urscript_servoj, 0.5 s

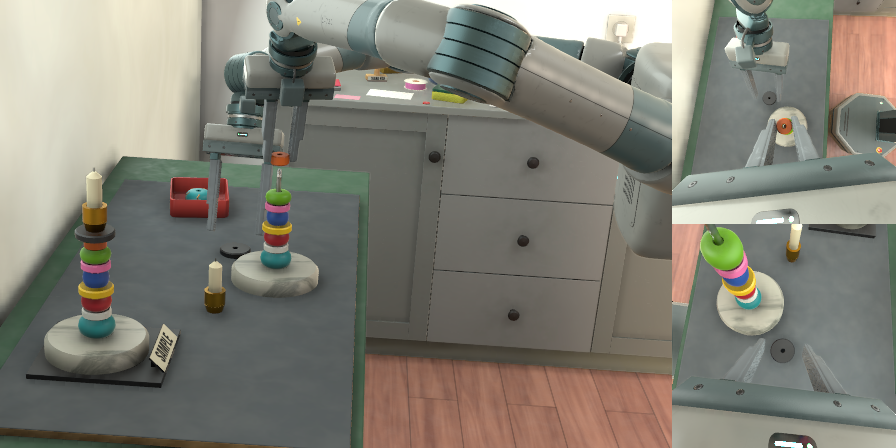R joints 95 12 -102 58 -63 68 -49, 763 18 62, 1 39 -92, 100 -1 0, 70. L joints 119 32 -111 87 125 -66 153, 683 109 227, 11 -38 -92, -96 -27 0, 28. Torso joints 626. Camera 488 1752 743, 6 -93 -36, -99 -8 6
servoj([1.6636, 0.2108, -1.7743, 1.0097, -1.0954, 1.1801, -0.8620]) # right
rq_move(115) # right
servoj([2.0752, 0.5611, -1.9413, 1.5168, 2.1731, -1.1508, 2.6696]) # left
rq_move(199) # left
set_torso([0.626])

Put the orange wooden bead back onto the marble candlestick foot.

servoj([1.6431, 0.2080, -1.7783, 1.0041, -1.1042, 1.1643, -0.8691]) # right
servoj([2.0431, 0.5703, -1.9524, 1.5433, 2.1426, -1.1109, 2.6773]) # left
rq_move(210) # left
